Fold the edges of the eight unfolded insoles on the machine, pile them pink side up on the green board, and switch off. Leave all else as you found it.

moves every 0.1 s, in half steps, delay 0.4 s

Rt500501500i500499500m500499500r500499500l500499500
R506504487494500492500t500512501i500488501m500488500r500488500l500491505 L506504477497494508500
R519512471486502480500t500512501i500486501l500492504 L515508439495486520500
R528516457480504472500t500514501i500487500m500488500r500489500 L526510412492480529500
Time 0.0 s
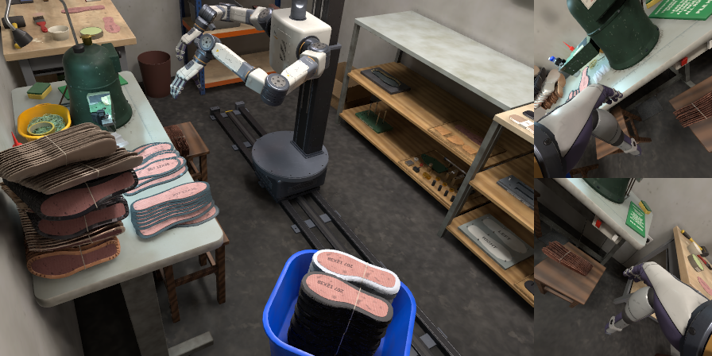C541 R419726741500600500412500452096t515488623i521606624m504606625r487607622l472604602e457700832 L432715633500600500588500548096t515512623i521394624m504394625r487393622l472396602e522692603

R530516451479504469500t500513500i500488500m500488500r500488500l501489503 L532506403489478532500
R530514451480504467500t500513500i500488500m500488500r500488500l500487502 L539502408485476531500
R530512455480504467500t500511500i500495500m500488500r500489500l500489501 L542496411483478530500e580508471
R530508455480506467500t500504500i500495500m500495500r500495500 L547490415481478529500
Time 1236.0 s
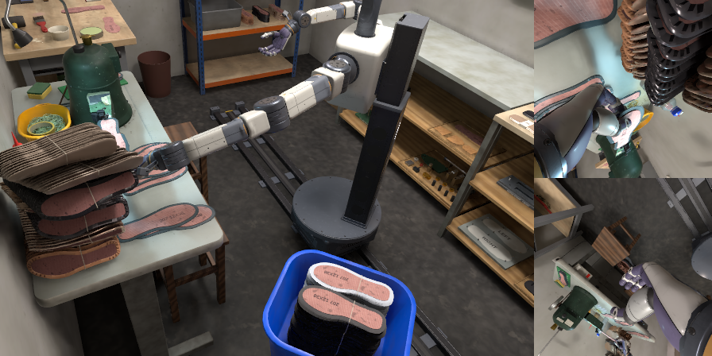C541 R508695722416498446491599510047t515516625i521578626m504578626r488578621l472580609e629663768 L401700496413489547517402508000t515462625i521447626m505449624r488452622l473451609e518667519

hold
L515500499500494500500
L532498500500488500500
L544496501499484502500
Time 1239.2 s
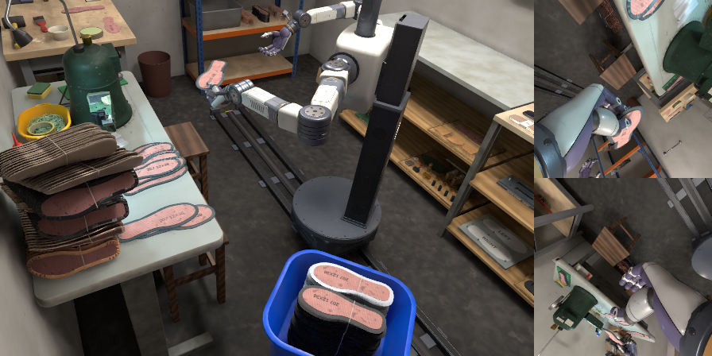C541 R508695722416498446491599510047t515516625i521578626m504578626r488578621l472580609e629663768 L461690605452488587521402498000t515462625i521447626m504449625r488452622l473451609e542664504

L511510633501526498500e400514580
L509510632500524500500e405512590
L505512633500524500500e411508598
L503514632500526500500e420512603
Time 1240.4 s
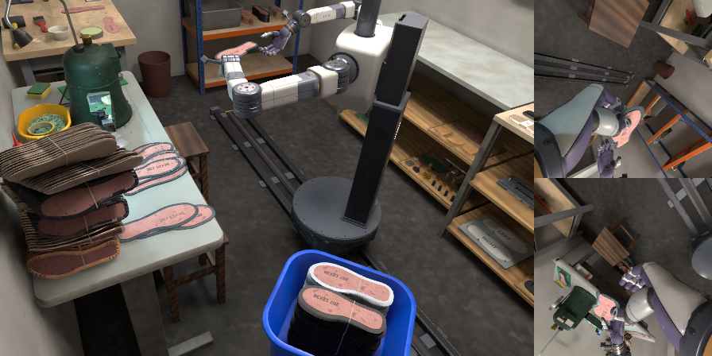C541 R508695722416498446491599510047t515516625i521578626m504578626r488578621l472580609e629663768 L467695673494488599517402489000t515462625i521447626m504449625r488452622l473451609e498671544

hold
hold
hold
hold
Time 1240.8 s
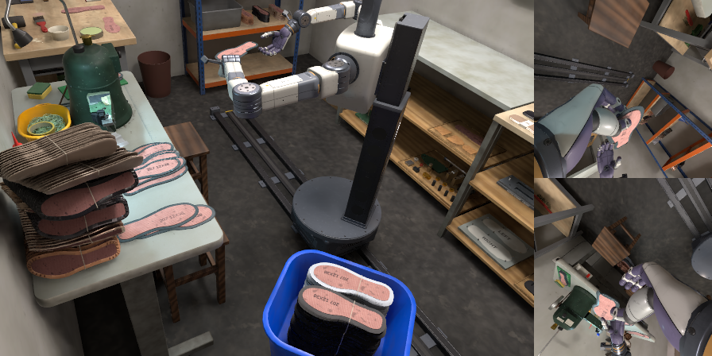C541 R508695722416498446491599510047t515516625i521578626m504578626r488578621l472580609e629663768 L468695673494488599518402489000t515462625i521447626m504449625r488452622l473451609e498671544

hold
hold
hold
hold
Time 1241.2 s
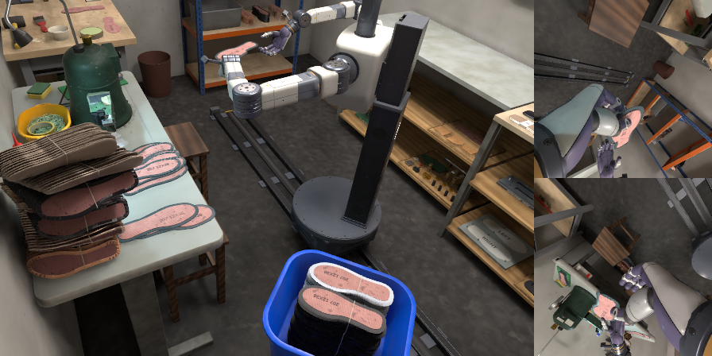C541 R508695722416498446491599510047t515516625i521578626m504578626r488578621l472580609e629663768 L468695673494488599518402489000t515462625i521447626m504449625r488452622l473451609e498671544

hold
hold
Lm500503498r500502499
hold
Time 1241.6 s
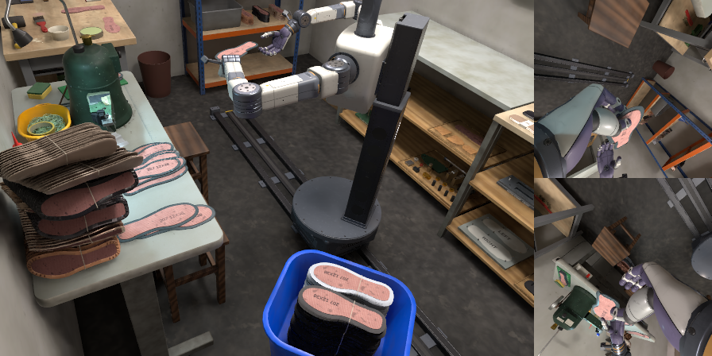C541 R508695722416498446491599510047t515516625i521578626m504578626r488578621l472580609e629663768 L468695672494488599518402489000t515462625i521447626m504449625r488452622l473451609e498671544

hold
hold
hold
hold
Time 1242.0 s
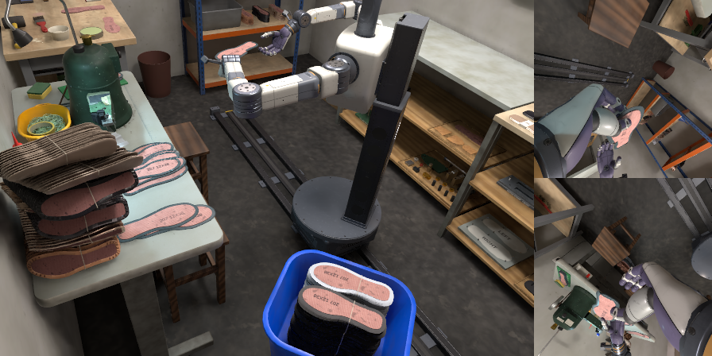C541 R508695722416498446491599510047t515516625i521578626m504578626r488578621l472580609e629663768 L468695672494488599518402489000t515462625i521447626m504449624r488452622l473451609e498671544

hold
R479500488502500501500t500506500i500495500m500494500r500495500l500496500
R456500474
R447500469t500506500i500494500m500494500r500495500l500496500
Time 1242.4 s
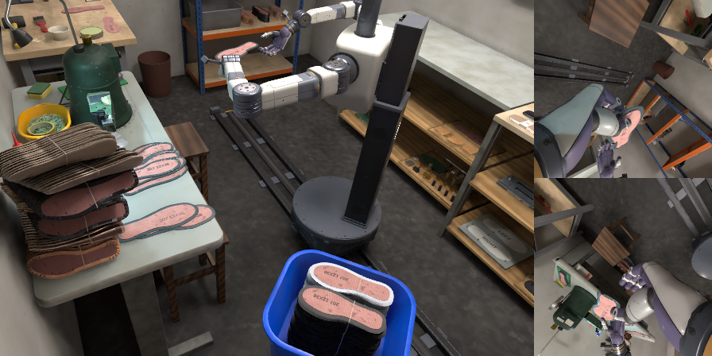C541 R508695722416498446491599510047t515516625i521578626m504578626r488578621l472580609e629663768 L468695672494488599518402489000t515462625i521447626m504449624r488452622l473451609e498671544

R452500473t500505500i500494500m500494500r500495500l500496500
R464498477t500505500i500494500m500494500r500495500l500496500
R469498479t500505500i500494500m500494500r500495500l500496500
R481498487t500505500i500494500m500494500r500495500l500495500
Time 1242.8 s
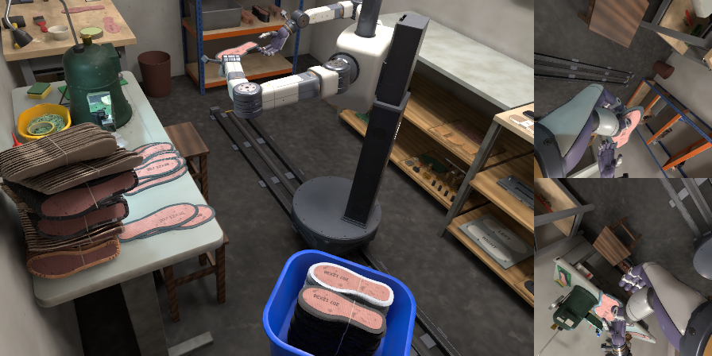C541 R504695719416498446491599511039t515520625i521574626m504573626r488574621l472577609e624662769 L468695673494488599518402489000t515462625i521447626m504449624r488452622l473451609e498671544

R491500495t500506500i500494500m500494500r500495500l500495500
Rt500506500i500494500m500494500r500495500l500495500
R502500501502500501500t499505500i500494500m500494500r500495500l500494500
Rt499506500i500494500m500494500r500495500l500494500
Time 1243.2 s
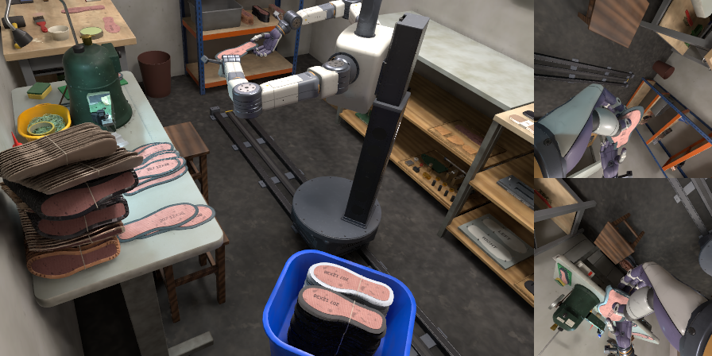C541 R496695714416498446491599511025t515526625i521566626m504565626r488568621l472572609e613662768 L468695673494488599518402489000t515462625i521447626m504449624r488452622l473451609e498671544

Rt500506499i500494499m500494499r500495500l500494500
Rt500506499i500494499m500494499r500495500l500494500
Rt500505500i500495500r500495500l500494500
Rt500503499i500499500m500500499r500491500l501491500
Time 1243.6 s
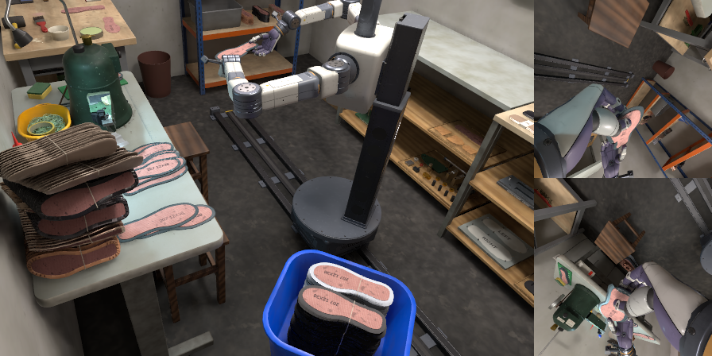C541 R495695714416498446491599512010t515533625i521558626m504558626r488561622l472565609e613662768 L468695673494488599518402489000t515462625i521447626m504449624r488452622l473451609e498671544

Rt501508497i499497498m501499499
Rt501513494i499494496m501498498
Rt501513495i499493497m500497499
Ri500492497m500496498r500497499l500499500
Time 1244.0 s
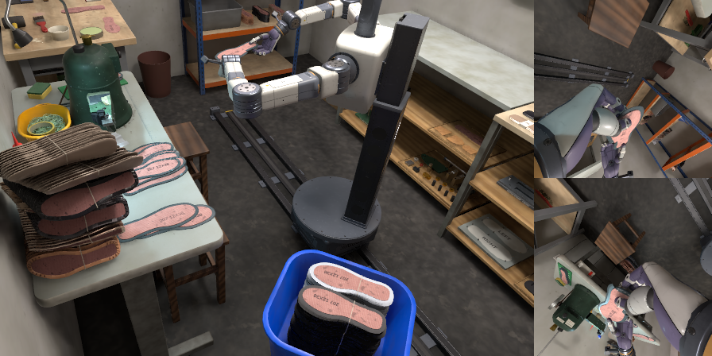C541 R495695714416498446491599512001t515537625i521554626m504552626r488555622l472557610e613662768 L468695672494488599518402489000t515462625i521447626m504449624r488452622l473451609e498671544

Rm500496499
hold
Rt501513496m500497499
hold
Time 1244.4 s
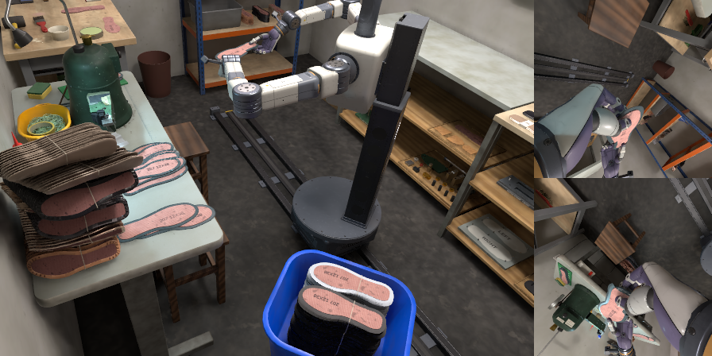C541 R495695714416498446490599512000t515539624i520554625m504552625r487550622l473551610e613662768 L468695673494488599518402489000t515462625i521447626m504449624r488452622l473451609e498671544

hold
hold
Lt500485495
Lt500489496i500506498m500502499r500501499
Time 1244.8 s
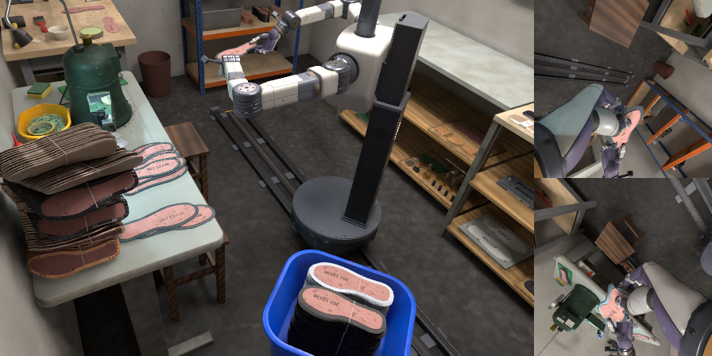C541 R495695714416498446490599512000t515538624i521554625m504552625r487549622l473550610e613662768 L468695673494488599518402489000t515462625i521447626m504449624r488452622l473451609e498671544

Lt500496499i500502499m500501500r500501500
Lt500501500i500499500m500499500r500499500l500499500
Lt500503500i500497500m500497500r500497500l500496500
Lt500505500i500494501m500494500r500495500l499495500
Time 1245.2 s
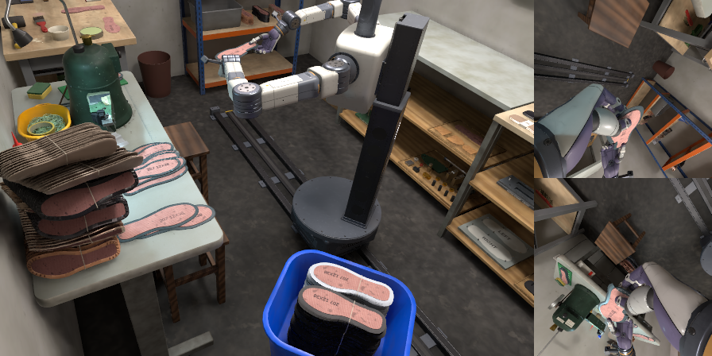C541 R495695714416498446490599512000t515538624i521554625m504552625r487549622l473550610e613662768 L468695673494488599518402489000t515463625i521447626m504449624r488452622l473451609e498671544

Lt500516499i500484499m500483500r500482500l499480501
Lt500519500i500478499m500478501r500472500l500477501
R501498498 Lm500483501l500481500
Lt500507500m500490501l501491499
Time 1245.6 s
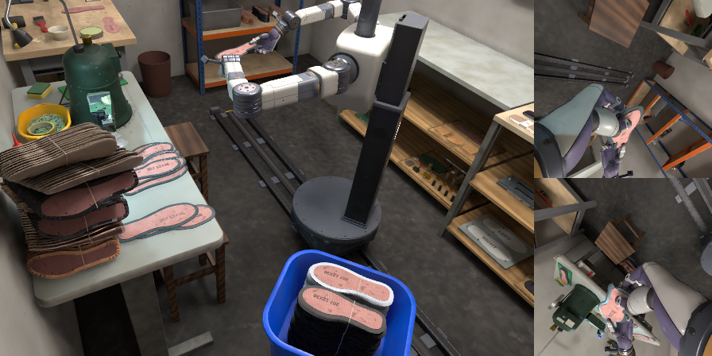C541 R495695714416498446490599512000t515538624i521554625m504552625r487549622l473550610e613662768 L468695673494488599518402489004t515465625i521445626m504447624r488450621l473449609e498671544

Li500498500l500493499
R500500500
Lm500499500
hold
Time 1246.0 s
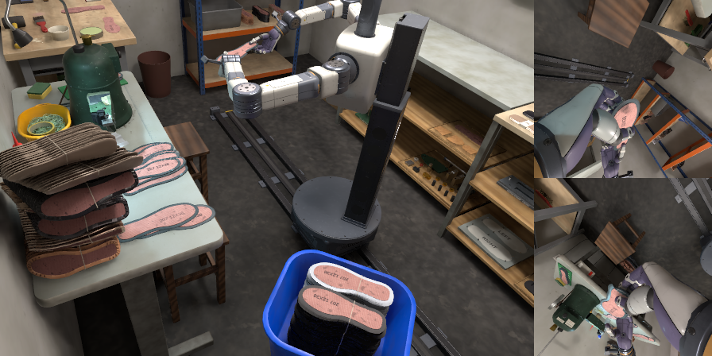C541 R495695714416499446491599512000t515538624i521554625m504552625r487549622l473550610e613662768 L468695673494488599518402489042t515482625i521424626m504427625r488425622l472427610e498671544

hold
L499500496
L502504471
Rt500513495r501497499 L503508444
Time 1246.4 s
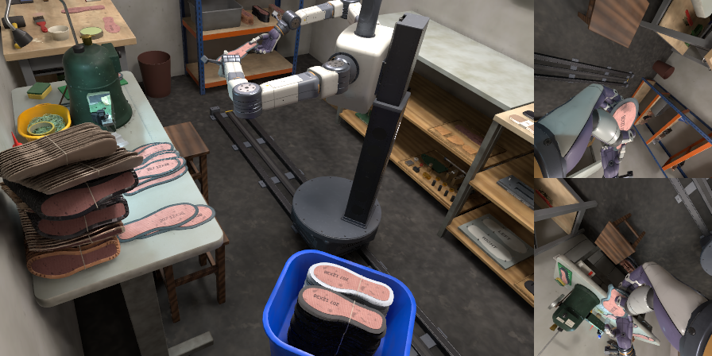C541 R495695713416499446491599512000t515538624i521554625m504552625r487549622l473550610e613662768 L468695672494488599518402489047t515485625i521422626m504423626r488422621l472420610e498671544

L505508425
R499500496500498500500 L505508424
R499502485500486500500 L507508426500504500500
R498502470500470500500 L506510428500508500500
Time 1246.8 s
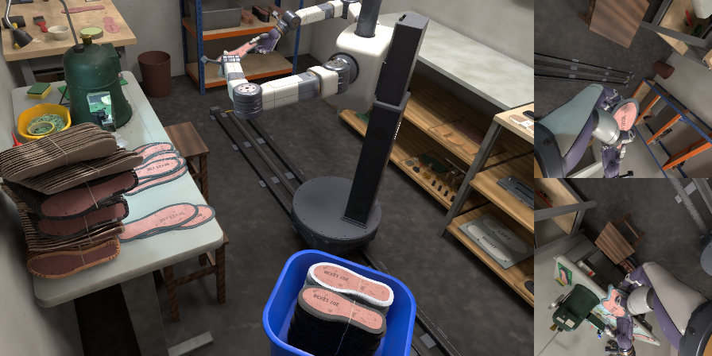C541 R495695714416499446491599512000t515538624i521554625m504552625r487549622l473550610e613662768 L468696669494488599517402489048t515485625i521422626m504422626r488422621l472420609e501671539

R499500461498462499500 L507508432497520501500
R499500460498460499500 L512506441497534503500
R504500463500460500500e474516495 L522500455497546503500
R508500465500460500500 L532498469497554503500
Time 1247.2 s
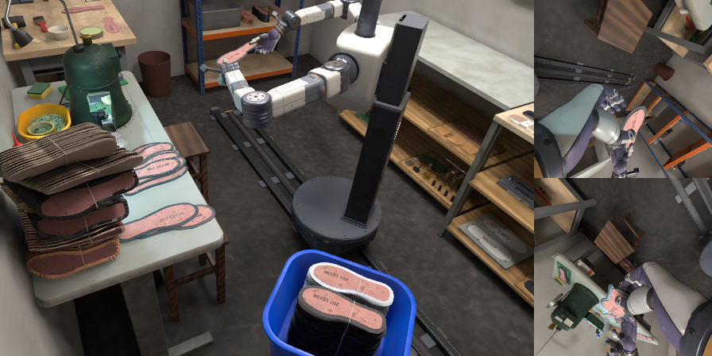C541 R495695711419499441490599512000t515538624i521554625m504551625r487548622l473550610e611663767 L469697654495488599517402489048t515485625i521422626m504422626r488422621l472420609e510671527

R511500470500460500500 L543498487499558504500
R514500473500460500500 L550500503498558506500
R517500476500460500500 L559500520498558506500e464508543
R518500479500460500500 L564500535498558506500e455506556
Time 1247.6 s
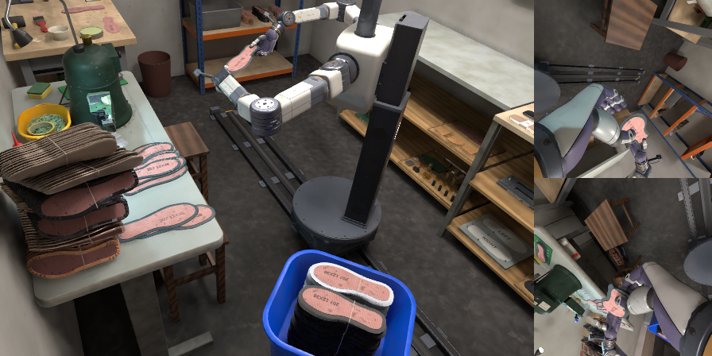C541 R496695704436499424488599508000t515538624i521554625m504551625r487548622l473550610e607666767 L472699643515490598516402488048t515485625i521422626m504422626r488422621l472420609e514672523

R520500484500460500500 L569500552498558506500
R522502486498460499500 L570500560499556504500
R524500491498460499500 L546500544499536502500
R524500491500462500500 L521500520
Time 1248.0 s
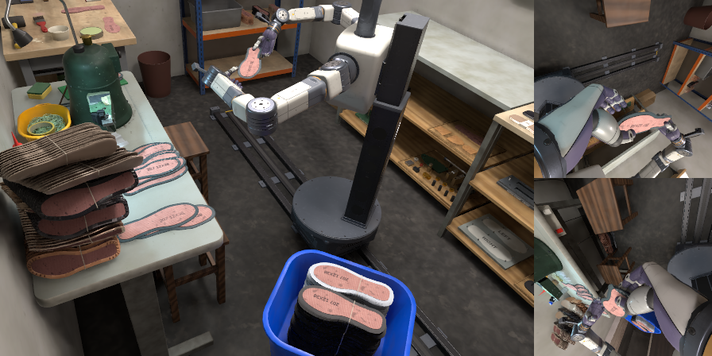C541 R500695697459499409487599505000t515538624i521554625m504551625r487548622l473550610e602669765 L483698642552492585513402483048t515485625i521422626m504422626r488422621l472420609e510674528

R517498495499476502500
L501500498
hold
hold
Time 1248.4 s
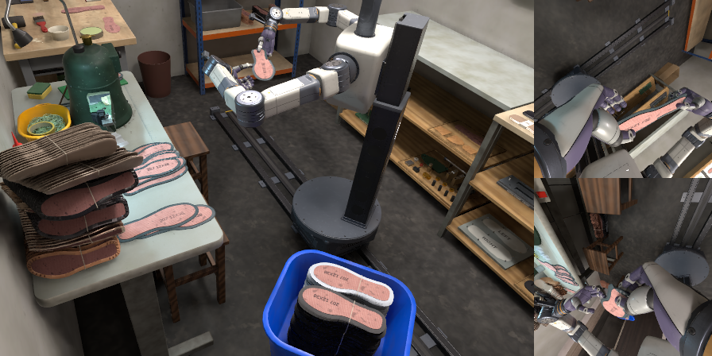C541 R506695694489498401486599500000t515538624i521554625m504551625r487548622l473550610e596672763 L497699652579495562509402480048t515485625i521422626m504422626r488422621l472420609e500677542

hold
hold
R499502497
hold
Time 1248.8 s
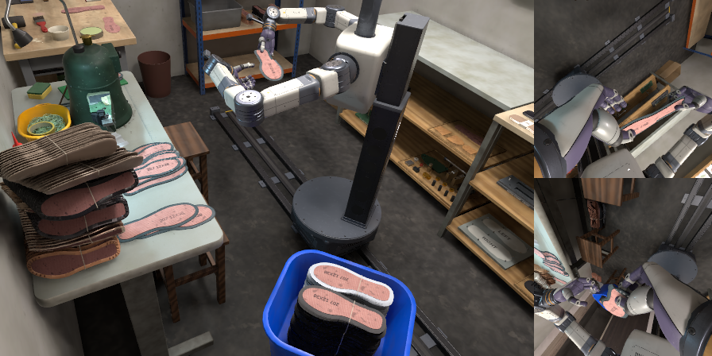C541 R508695694496498400485599499000t515538624i521554625m504551625r487548622l473550610e595672763 L497698652578495562509403480048t515485625i521422626m504422626r488422621l472420609e500677542

R500502500501500498500
R500500500
hold
hold
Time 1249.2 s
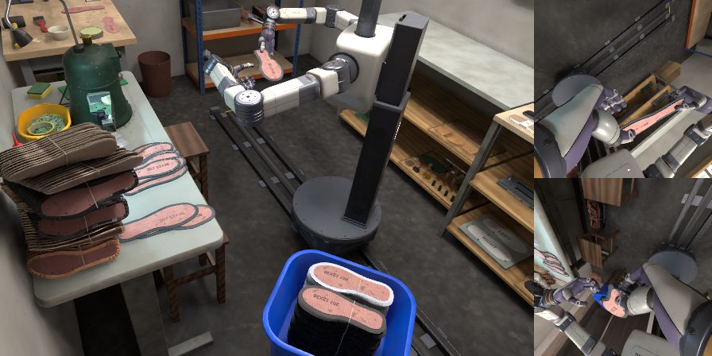C541 R508695694496498400485599499000t515538624i521554625m504551625r487548622l473550610e595672763 L497698652578495562509402480048t515485625i521422626m504422626r488422621l472420609e500677542

hold
hold
hold
hold
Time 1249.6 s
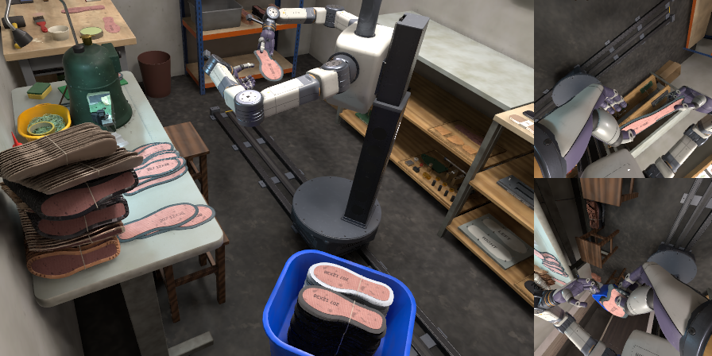C541 R508695694496499400486599499000t515538624i521554625m504551625r487548622l473550610e594672763 L497699652578495562509402480048t515485625i521422626m504422626r488422621l472420609e500677542

hold
hold
L521506520504502495500t500494500i500506500m500505500r500505500l500504500
L543510540508504488500
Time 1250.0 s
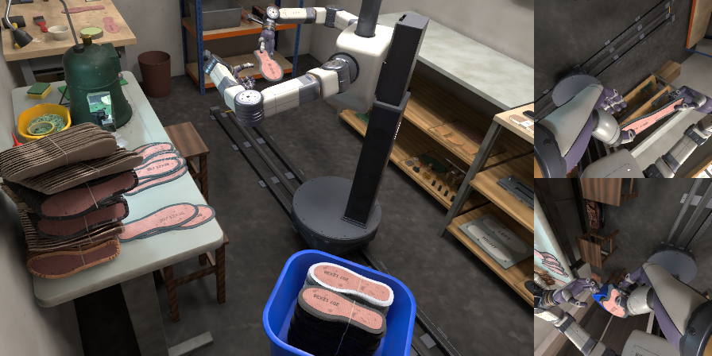C541 R508695694496499400486599499000t515538624i521554625m504551625r487548622l473550610e594672763 L497699652578495562509402480048t515485625i521422626m504422626r488422621l472420609e500677542

L555508549508504490500i500506500m500505500r500505500l500504500
L553498544t500495500i500506500m500505500r500505500l500504500
L547494535t500495500i500506500m500505500r500505500l500504500
L537492528t500495500i500506500m500505500r500505500l500504500
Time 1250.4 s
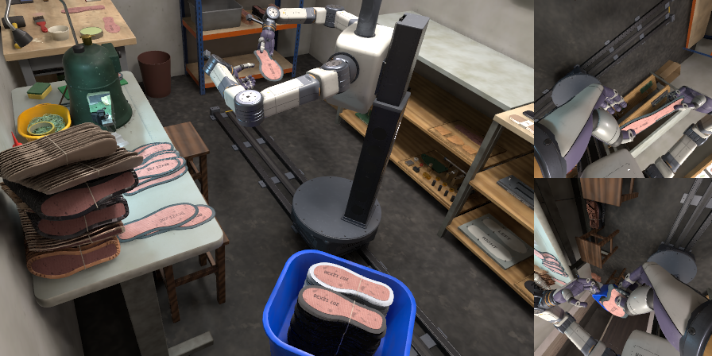C541 R508695693496499400486599499000t515538624i521554625m504551625r487548622l473550610e594672763 L498699653578494562508403479045t515484625i521424626m504424626r488423621l472421609e500677543

L522496516t500495500i500506500m500505500r500505500l500505500
Lt500495500i500506500m500505500r500505500l501505500
Lt500495500i500506500m500506500r500505500l501506500
Lt500495500i500506500m500506500r500505500l500506500
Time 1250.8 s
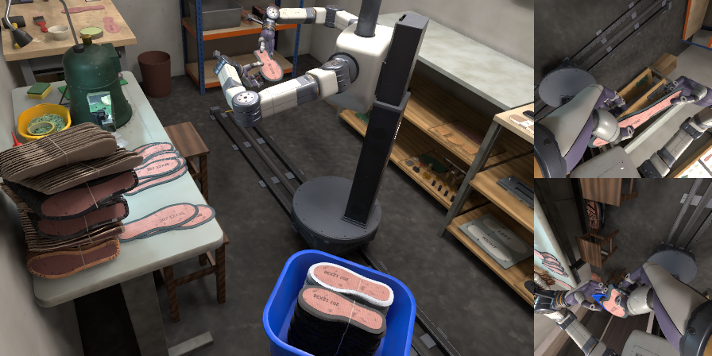C541 R508695694496499400486599499000t515538624i521554625m504551625r487548622l473550610e594672763 L510699662579488560504403476029t515476625i521433626m504431626r488430621l472427609e498680548

L500500500t500495500i500506500m500506500r500505500l500505500
Lt500494500i500507500m500506500r500505500l500506500
Lt500494500i500507500m500506500r500505500l500506500
Lt500494499m500506499r500505500l500506500
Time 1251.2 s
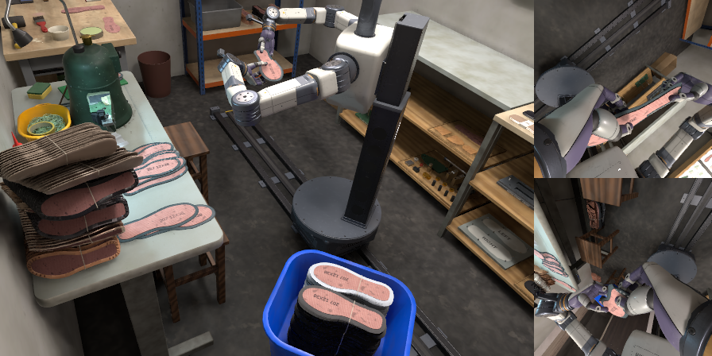C541 R508695694496499400486599499000t515538624i521554625m504551625r487548622l473550610e594672763 L512698664579488560504403476018t515471625i521440626m504437626r488436621l473433610e498680548

Lt500498499m500501499r500508500l500509500
Rt499513495m500499499r501497498 Lt500492497i499506498m500501499r500509500l500509500
Lt501485495i499508497m500501499
Lt501481493i499509496m500503498
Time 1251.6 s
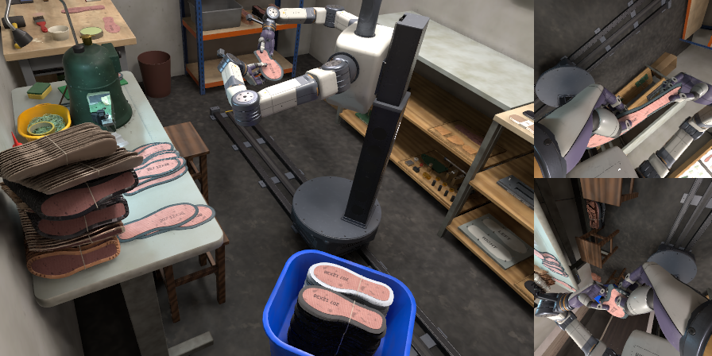C541 R508695694496499400486599499000t515538624i521554625m504551625r488548622l473550610e594672763 L512698664579488560504403476003t515464625i521447627m504446626r488443622l472441610e498680548

Lm500502499
Li499510496m500502499
Lr501503499
hold
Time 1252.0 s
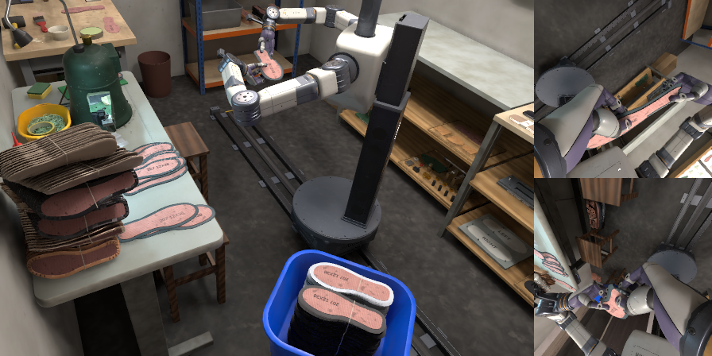C541 R508695693496499400486599499000t515538624i521554625m504552625r488548621l473550610e594672763 L512698664579488560504403476000t515464624i521449626m504448624r487452622l472451610e498680548

hold
hold
hold
Rt500510497i499495498r500498499
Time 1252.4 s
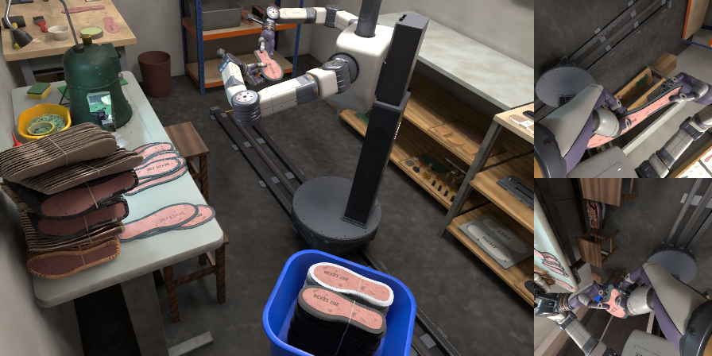C541 R508695693496499400486599499000t515538624i521553625m504552624r488548621l473550610e594672763 L512698664579488560504403476000t515463624i521449626m504449623r488452622l472451610e498680548

Rt500503499i500498499m500499500r500499500
Rt500499500i500501500m500501500r500501500l500501500
Rt500497500i500503500m500504500r500504500l500504500
Rt500496500i500505500m500506500r500504500l500505500
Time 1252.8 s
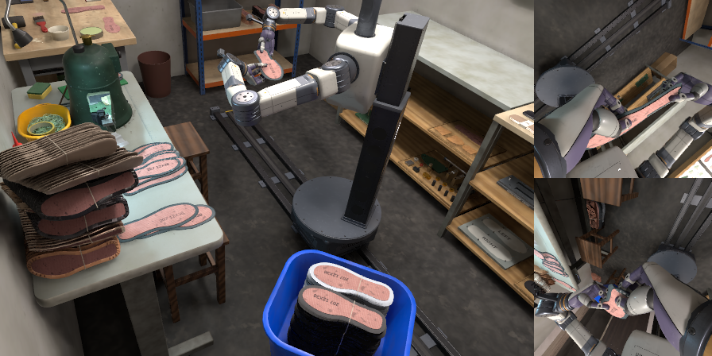C541 R508695693496499400486599499000t515538624i521554625m504552624r488548621l473550610e594672763 L512698664579488560504403476000t515463624i521449626m504450623r488453622l472451610e498680548

Rt500483500i500516500m500514500r500523500l500523500
Rt500480500i500521501m500518501r500527500l499525500
Rt500485500l500520499
Rt500494500m500512501l501510499
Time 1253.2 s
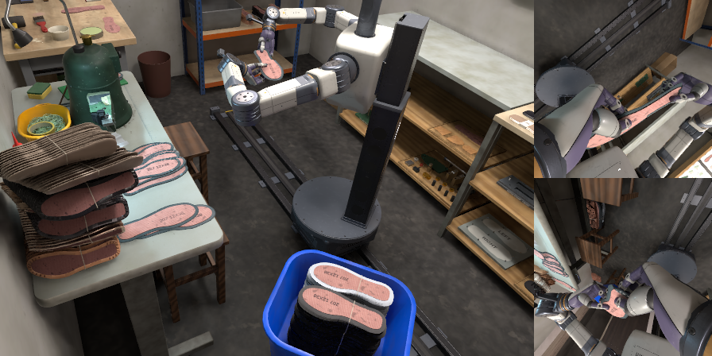C541 R508695694496499400486599499005t515535624i521556625m504554624r488550621l473553610e594672763 L512698664579488560504403476000t515464624i521449626m504450623r488453622l472451610e498680548

hold
hold
hold
hold
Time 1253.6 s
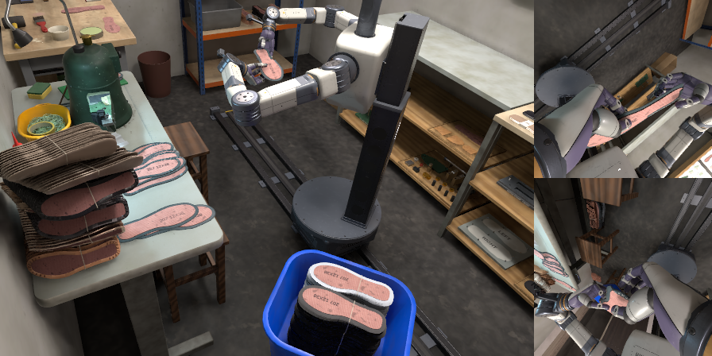C541 R508695694496499400486599499043t515516625i521576626m504572625r488577622l472578609e594672763 L512698664579488560504403476000t515464624i521450626m504450623r488453622l472451610e498680548

Lt502482494i499508497
hold
hold
R501500504
